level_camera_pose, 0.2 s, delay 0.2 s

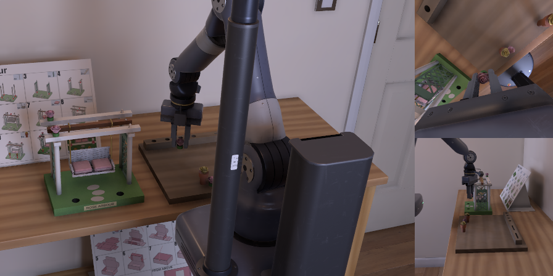R -12 864 1508, 0 100 0, 100 0 -10, 23. Base. Camera 1021, 4 49 87, 100 -8 0
R497716627500600500600500490023 B500500500

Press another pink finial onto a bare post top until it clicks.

R478702634500600500599500513001
